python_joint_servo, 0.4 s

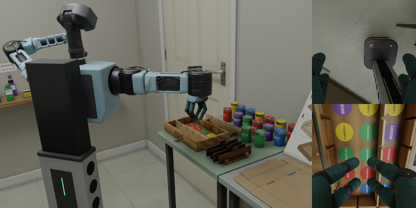R joints 92 93 -98 117 -93 86 64, 371 -416 103, -1 0 -100, -76 65 1, 11, tips 19 -14 130, 19 13 130, -19 12 130, -19 -13 130. L joints 139 63 -111 125 -59 98 -30, 345 222 293, 0 0 -100, 0 -100 0, 112, tips 19 66 131, 19 -66 131, -19 -66 131, -19 66 131. Torso joints 666. Base. Camera -1005 -790 649, 87 37 -31, 37 -93 -7
right.servo_j([1.611, 1.621, -1.709, 2.035, -1.617, 1.495, 1.119])
right.gripper.move(0.011)
right.move_thumb(0.019, -0.014, 0.130)
right.move_index(0.019, 0.013, 0.130)
right.move_middle(-0.019, 0.012, 0.130)
right.move_ring(-0.019, -0.013, 0.130)
left.servo_j([2.429, 1.107, -1.931, 2.186, -1.031, 1.705, -0.524])
left.gripper.move(0.112)
left.move_thumb(0.019, 0.066, 0.131)
left.move_index(0.019, -0.066, 0.131)
left.move_middle(-0.019, -0.066, 0.131)
left.move_ring(-0.019, 0.066, 0.131)
torso.move(0.666)
base.move(0.000, 0.000, 0.000)

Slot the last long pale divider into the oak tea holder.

right.servo_j([1.586, 1.361, -1.670, 1.483, -1.564, 1.491, 0.825])
right.gripper.move(0.012)
right.move_thumb(0.019, -0.014, 0.131)
right.move_index(0.019, 0.015, 0.131)
right.move_middle(-0.019, 0.015, 0.130)
right.move_ring(-0.019, -0.014, 0.131)
